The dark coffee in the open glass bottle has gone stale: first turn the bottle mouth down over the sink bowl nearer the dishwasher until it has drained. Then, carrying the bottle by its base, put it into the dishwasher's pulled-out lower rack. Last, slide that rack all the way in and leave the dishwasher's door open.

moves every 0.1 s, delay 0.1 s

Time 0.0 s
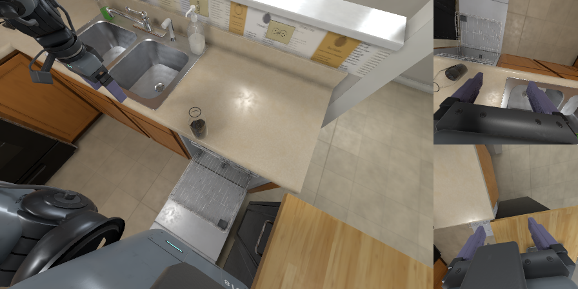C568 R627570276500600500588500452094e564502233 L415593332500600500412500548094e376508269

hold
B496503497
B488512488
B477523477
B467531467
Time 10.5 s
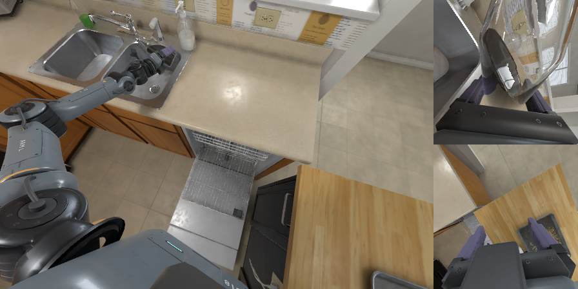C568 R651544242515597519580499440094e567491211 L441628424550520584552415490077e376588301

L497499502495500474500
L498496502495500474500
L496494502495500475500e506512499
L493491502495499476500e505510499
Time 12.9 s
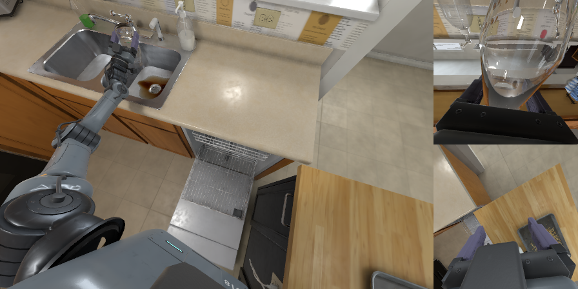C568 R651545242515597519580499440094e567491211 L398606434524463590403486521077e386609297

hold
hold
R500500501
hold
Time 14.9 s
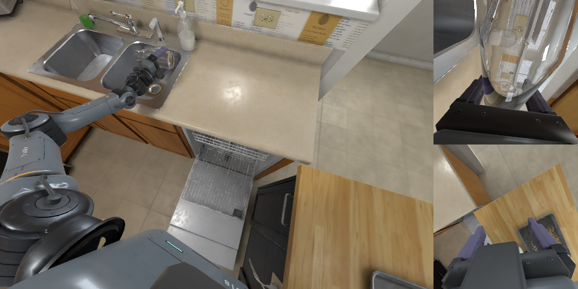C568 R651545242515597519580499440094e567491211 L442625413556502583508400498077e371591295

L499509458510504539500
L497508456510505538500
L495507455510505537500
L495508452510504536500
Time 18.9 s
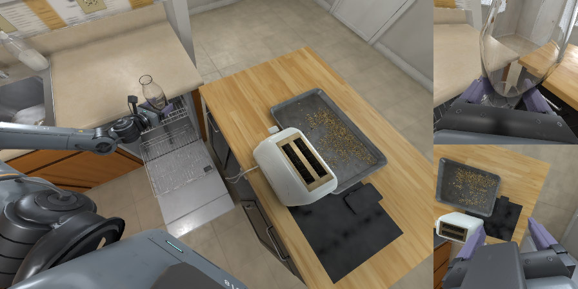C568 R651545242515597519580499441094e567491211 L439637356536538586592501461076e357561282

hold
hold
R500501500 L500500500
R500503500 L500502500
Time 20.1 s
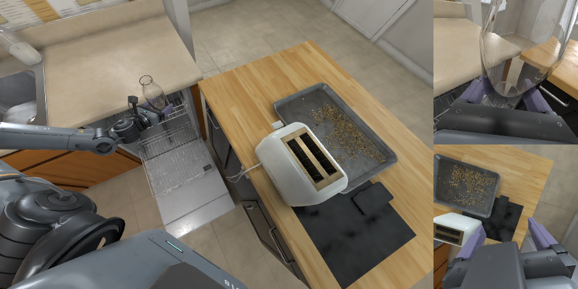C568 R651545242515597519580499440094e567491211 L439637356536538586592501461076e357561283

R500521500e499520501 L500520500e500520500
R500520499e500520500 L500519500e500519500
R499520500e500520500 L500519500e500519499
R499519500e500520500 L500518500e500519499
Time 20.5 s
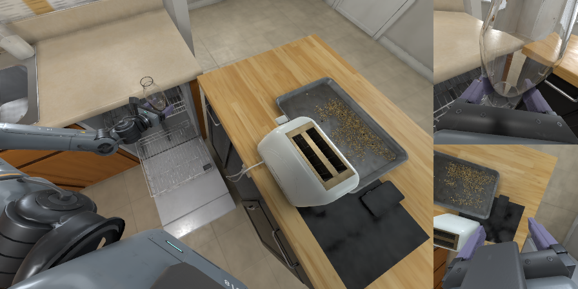C568 R651546242515597519580499441094e567491212 L439639356536538586592501461076e358562283

R500519500e500520500 L500519500e500519500
R500519500e500520499 L500519500e500519500
R500520501e500520499 L500519500e500519499
R500521500e500520500 L499520500e500520500
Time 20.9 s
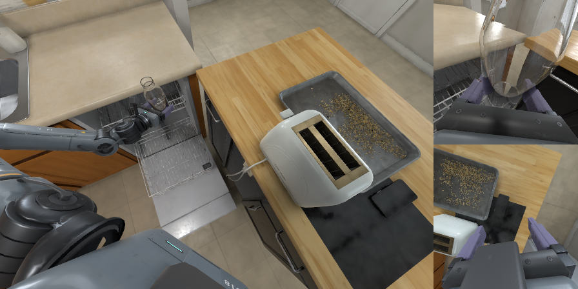C568 R651546242515597519580499440094e567491212 L439638356536538586592501461076e358562283

R500520500e500520500 L500519500e500519500
R500519500e500520499 L500518500e500519499
R500520500e500520500 L500520501e500520499
R500521500e500520500 L500520500e500520500
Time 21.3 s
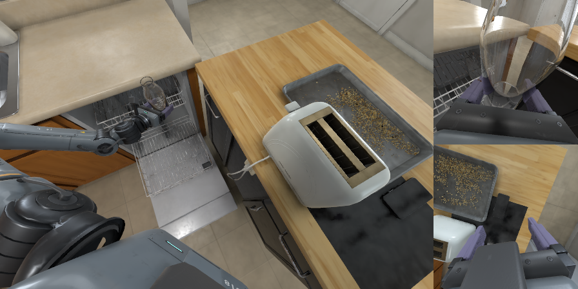C568 R651546242515597519580499440094e567491212 L439638356536538586592501461076e357562283

R500519501e500520500 L500519500e500519500
R500520500e500520501 L500520500e500520500
R500521500e500520501 L500520500e500520500
R500520500e500520500 L500519500e500519500
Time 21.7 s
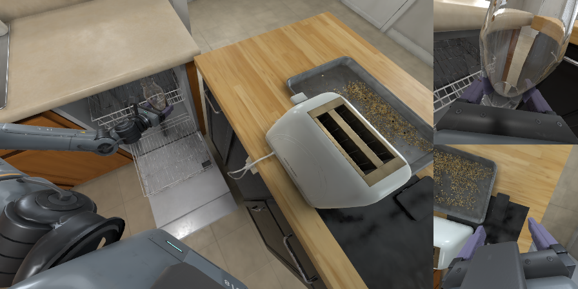C568 R651546242515597519580499440094e567491212 L439639356536538586592501461076e358563283

R500519500e500520499 L499518500e500518499
R500520500e500520500 L499519500e500519499
R500520501e500520500 L500519501e500520500
R500519501e500519499 L501518501e500519500
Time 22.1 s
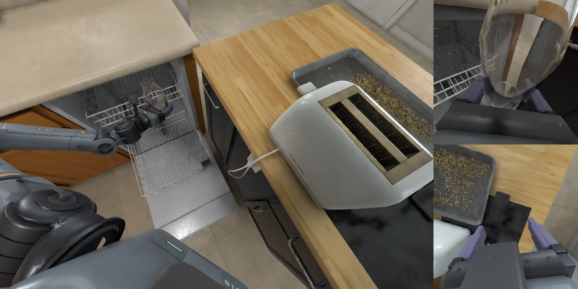C568 R651546242515597519580499440094e567491212 L439639356536538586592501461076e358562283

R500518500e500519499 L500518500e500518500
R500520500e500520500 L500519500e500519500
R500521500e500521501 L500520500e500520500
R500521500e500521501 L500520500e500520500
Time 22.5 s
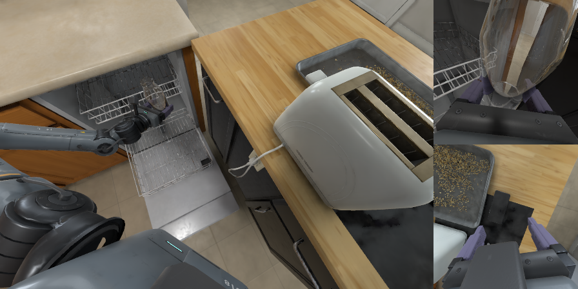C568 R651546242515597519580499440094e567491212 L439638356536538586592501461076e358562283

R500520500e500520500 L500519500e500519500
R500519500e500520499 L500519500e500519499
R500520500e500520500 L499520500e500520499
R500519500e500519500 L500518500e500519500
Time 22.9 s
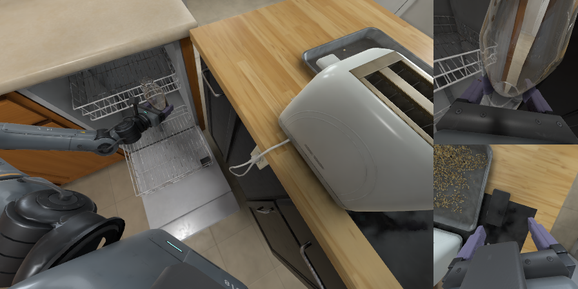C568 R651546242515597519580499440094e567491212 L439638356536538586592501461076e358562283

R499519501e500519500 L500518500e500518500
R500520501e500520500 L500519500e500519500
R500520500e500520500 L500519501e500519500
R500519500e500519499 L500519500e500519500
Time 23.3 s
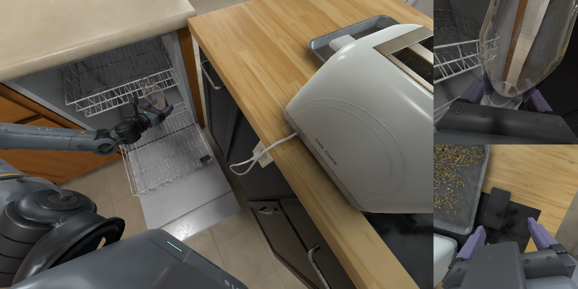C568 R651546242515597519580499441094e567491212 L439638356536538586592501461076e358562283

R500519500e500519499 L500518500e500519499
R500518500e500519498 L500517500e499517499
R500515500e501519496 L500514500e499514498
R500511500e501515497 L500511500e499511499
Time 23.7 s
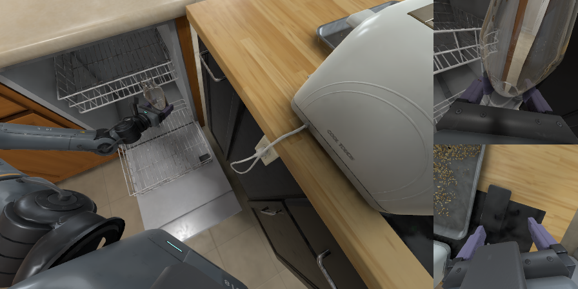C568 R651546242515597519580499440094e567491212 L439638356536537586592501461076e357562283

R500507500e501509499 L500507500e500508500
R500504501e500504500 L499504501
hold
hold
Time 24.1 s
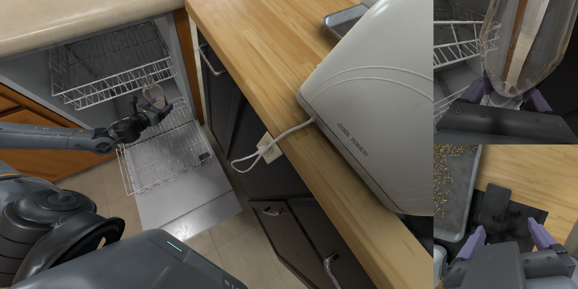C568 R651544242515597519580499440094e567491211 L439636356536537586592501461076e357561282

L500500500
hold
hold
L500507501
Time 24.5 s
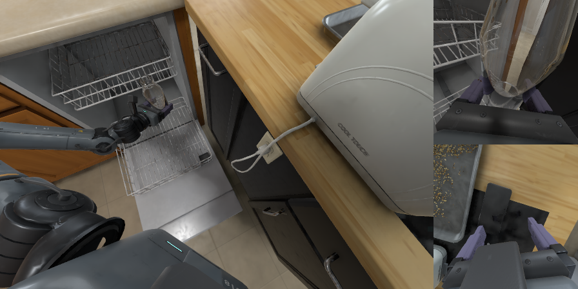C568 R651545242515597519580499440094e567491211 L439637356536537586592501461076e357561282

L499515501
L499528502
L498540503
L498550504
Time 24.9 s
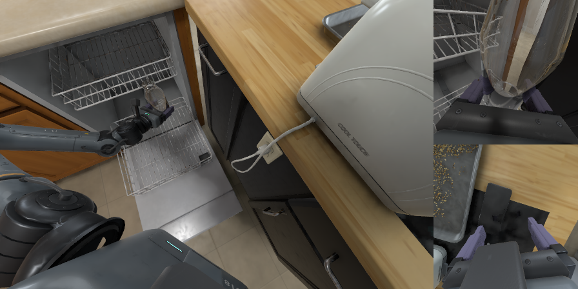C568 R651545242515597519580499440094e567491211 L439644357536538585592501461076e358567284

L497556504
L497558504
L497559504
L497559503
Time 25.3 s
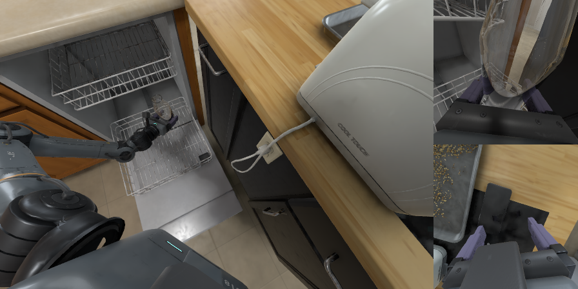C568 R651545242515597519580499440094e567491211 L438668359536537586592501461076e363587286

L497558503
L497555503
L498553502
L499551501e527537495
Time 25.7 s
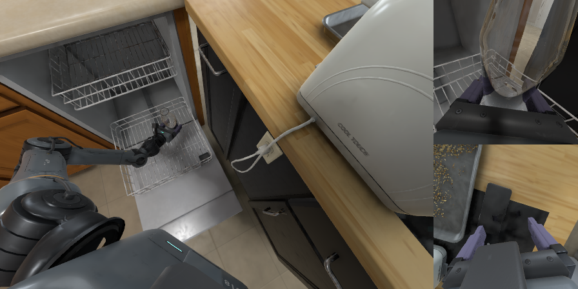C568 R651545242515597519580499440094e567491211 L436694360536537586592501461076e371608284

L499548500499499499500
L500545501
L499542500
L499534500500500501500
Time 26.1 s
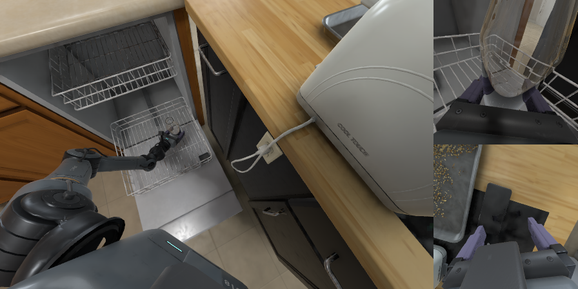C568 R651545242515597519580499440094e567491211 L436716361536537585592499461076e384624280

L500526500
L499518501
L499512501
L499507501
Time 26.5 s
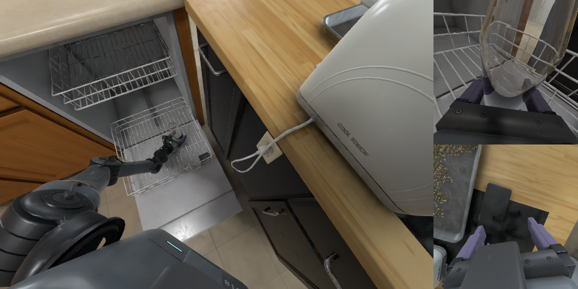C568 R651545242515597519580499440094e567491211 L436729361536538585592500461076e396634276

L499503501
L500502500
hold
hold
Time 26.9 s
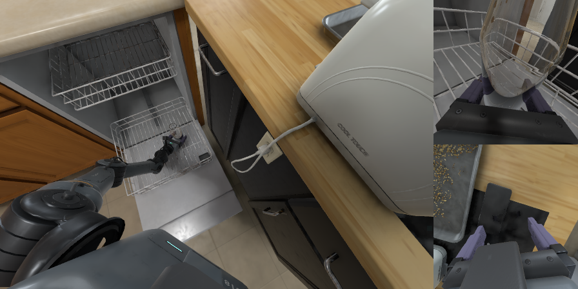C568 R651545242515597519580499440094e567491211 L436731361536537585592500461076e399636276

L500502500500500500518
hold
hold
hold
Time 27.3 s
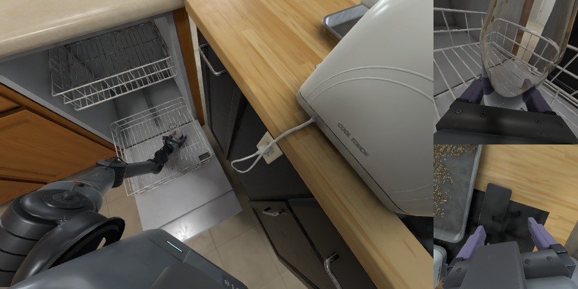C568 R651545242515597519580499440094e567491211 L436731361536537586592500461076e399636275

L500500500
hold
L499498498
L498495496
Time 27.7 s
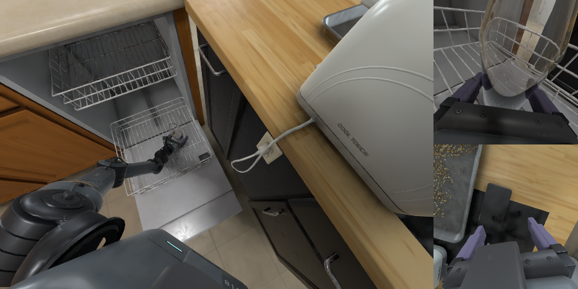C568 R651545242515597519580499440094e567491211 L436731361536537585592500461094e399636275

L495488491
L493480484500500501500
L491475478
L490471473
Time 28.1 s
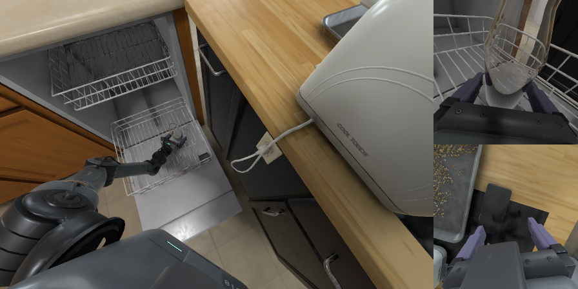C568 R651545242515597519580499440094e567491211 L434726357536538585592500461094e390631276

L493470468498502501500
L498472463495505503500
L502476457492508506500
L506481451489511508500
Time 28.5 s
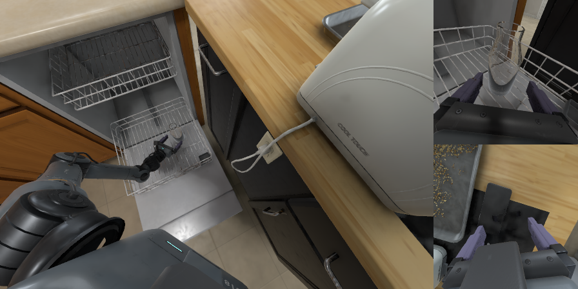C568 R651545242515597519580499440094e567491211 L431713342537542583591501459094e374617277

L510484447487513508500
L512485445486513509500
L512486444486513510500
L511486444486514509500
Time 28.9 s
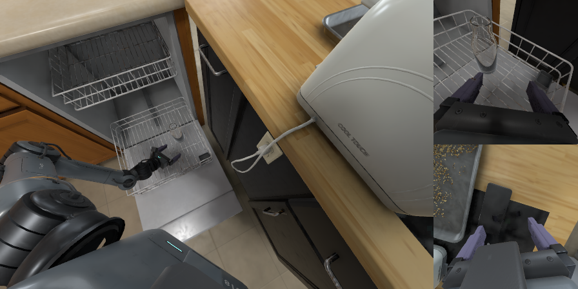C568 R651545242515597519580499440094e567491211 L435705319543562566582504443094e364600279

L511489443486515510500
L511493442488516511500
L512498443489518511500
L513504444490519511500
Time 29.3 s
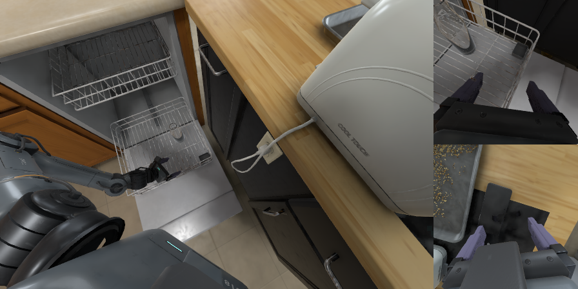C568 R651545242515597519580499440094e567491211 L440700294543580542567503426094e360589281

L511511451492517510500
L509519461494513508500
L506525474495509505500e509522501
L503528486497505503500
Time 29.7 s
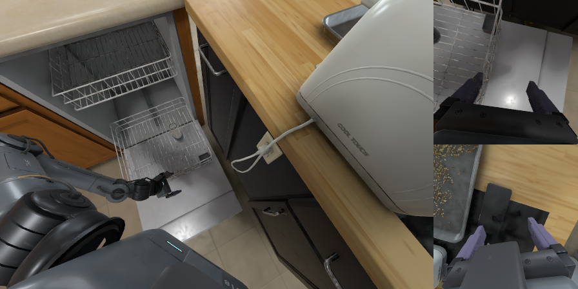C568 R651545242515597519580499440094e567491211 L444704273538590522547502411094e361593280

L501525496
L500518498
L500509499
L499503500
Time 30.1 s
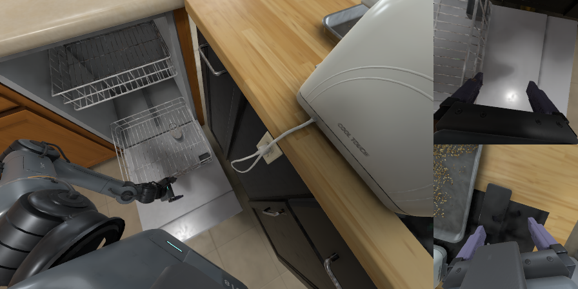C568 R651545242515597519580499440094e567491211 L445715269536591518542501409094e365601280

hold
hold
hold
L499501503
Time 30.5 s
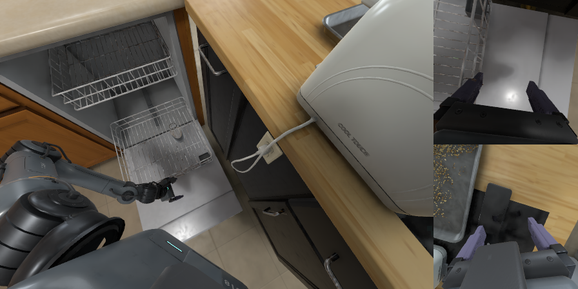C568 R651545242515597519580499440094e567491211 L445716269536591518543501410094e365602279

L497502507500501500500
L494503513
L491503519
L487503527500499499500
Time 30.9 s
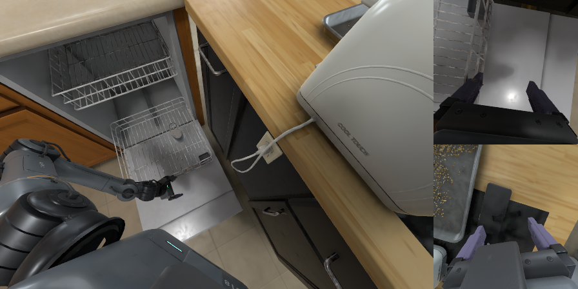C568 R651545242515597519580499440094e567491211 L443716272537591517542500409094e365600280

L483503537
L479502544500499499500
L477501548501499499500
L476500549501498499500
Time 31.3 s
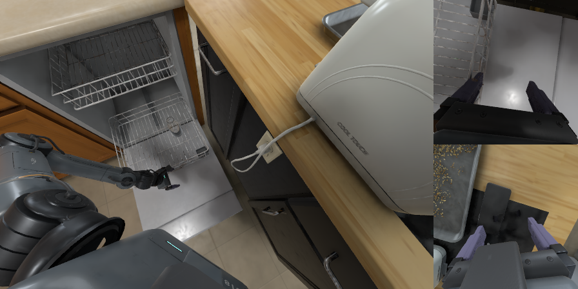C568 R651545242515597518580499440094e567491211 L437718285538591518543500410094e363594283

L477499549501498499500
L476499549501498499500
L475499550502498499500
L475499550502498499500
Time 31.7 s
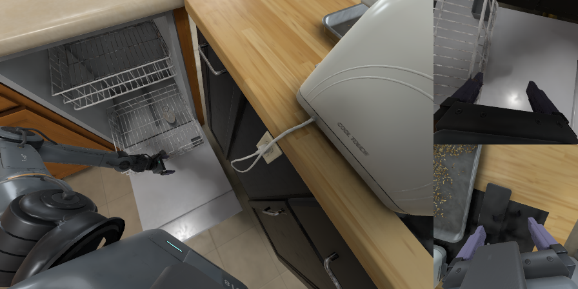C568 R651545242515597518580499440094e567491211 L428718306540590519545499411094e363589285

L475498550502498499500
L475498549502497499500
L475499549
L475499549501498499500
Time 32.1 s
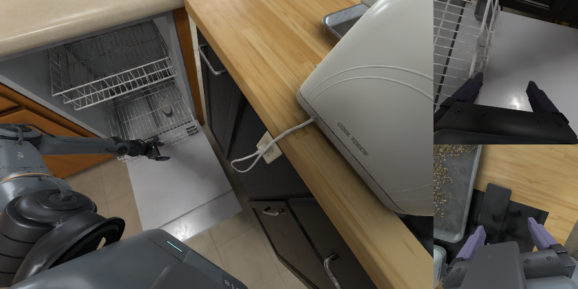C568 R651544242515597518580499440094e567491211 L418718327541589522547500412094e363589287

L476499550501497499500
L476499549502497499500
L477499547502498499500
L479499542
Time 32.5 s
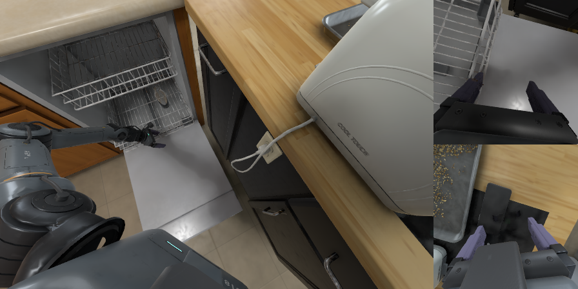C568 R651545242515597518580499440094e567491211 L408718347542587524550499413094e367593290

L482499536501498500500
L485499529
L488499523
L490500519
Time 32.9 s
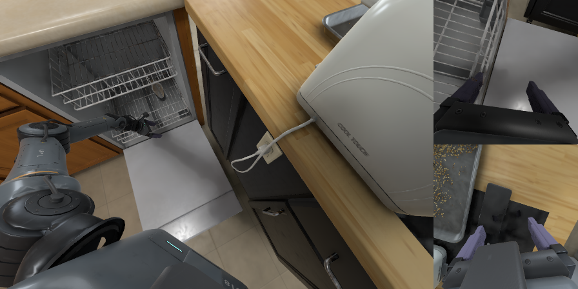C568 R651545242515597519580499440094e567491211 L400717363543587525552499414094e374599294

L492500515
L495500510
L495500509
L495499509
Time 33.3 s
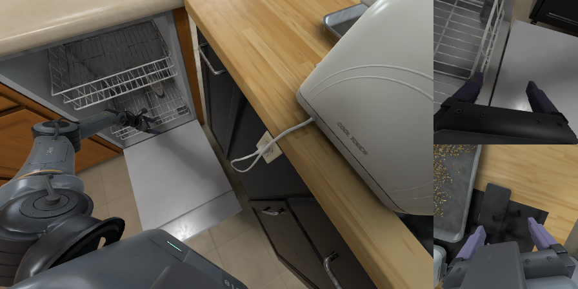C568 R651544242515597518580499440094e567491211 L398718369543587526552500414092e378602297

L495499509
hold
hold
L497498504
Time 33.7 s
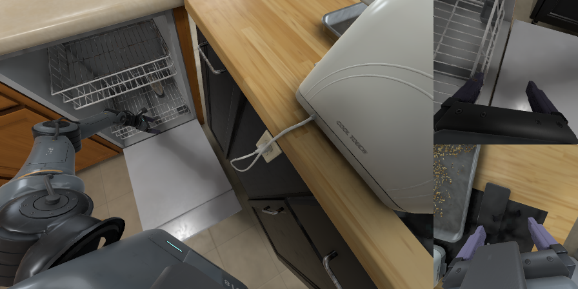C568 R651544242515597518580499440094e567491212 L397718369542587526552501414092e378602297

L500495498
L506490486499500499500
L513485471
L519481458
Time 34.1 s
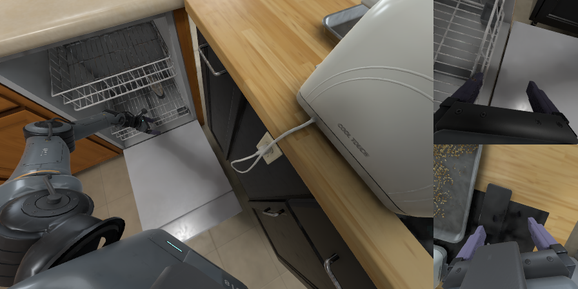C568 R651545242515597519580499440094e567491210 L399715366542587526552501415094e374598294

L522476455
L520474460500500499500
L517475468
L512482477
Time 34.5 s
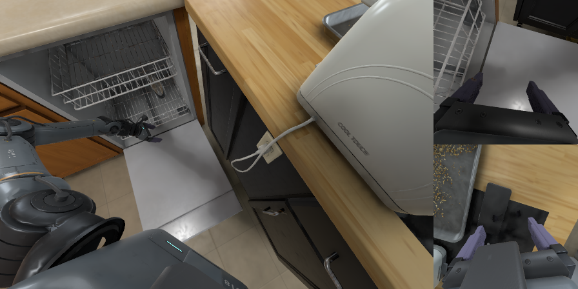C568 R651545242515597519580499440094e567491211 L407705348542587526552500415094e363583288

L508489485
L504495492
hold
hold
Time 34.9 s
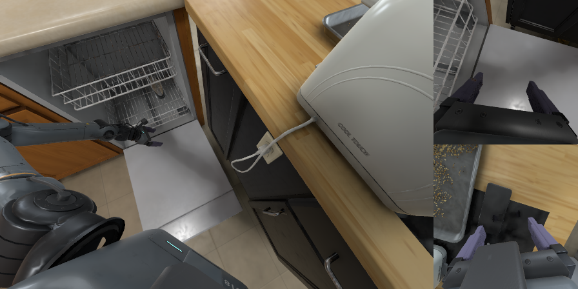C568 R651545242515597519580499440094e567491211 L411700341543587526552500415094e360576286

hold
hold
L500501500
hold
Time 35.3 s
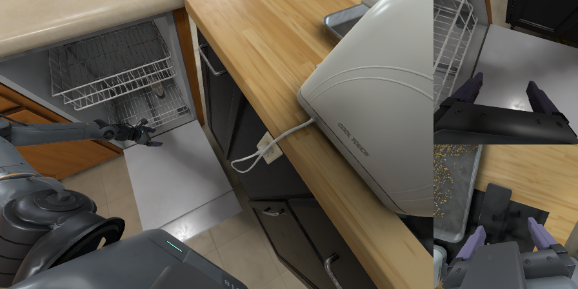C568 R651545242515597519580499440094e567491211 L411700341543586526552500415094e360576286

hold
hold
hold
hold
